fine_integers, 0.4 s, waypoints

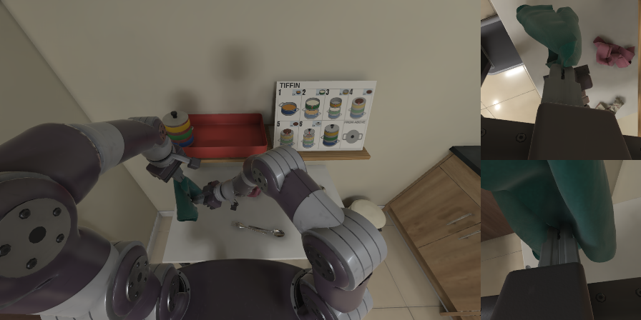R 384 179 301, 7 82 -57, 100 -9 0, 2. L 361 197 491, 21 0 -98, 88 -44 19, 2. Base. Head 0 48. Camera 20 1 950, 67 0 -74, 0 -100 0
38404,17876,30108,-17221,-15806,-9029,151,36127,19721,49149,25610,15899,2715,173,0,0,0,-12,8380

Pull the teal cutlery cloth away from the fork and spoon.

39533,12530,31439,-19067,-18227,-6434,45,37623,25593,44527,28635,10882,2107,0,-1,3,1,-15,8378
